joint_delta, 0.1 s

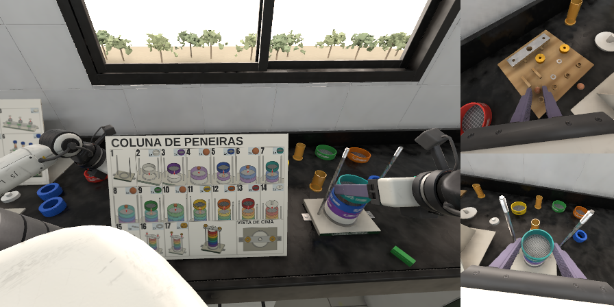R joints 100 25 -102 94 -106 41 35, 595 47 1030, 50 51 -70, 71 -70 0, 81. L joints 112 136 -106 114 -101 64 -6, 263 632 926, 51 14 -85, 27 -96 0, 28. Torso joints 380. Base. Head 43 35. Camera 135 61 1367, 60 56 -57, 68 -73 0

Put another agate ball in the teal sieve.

R486490494486481488507495 L507503493499495498498500 B500500500
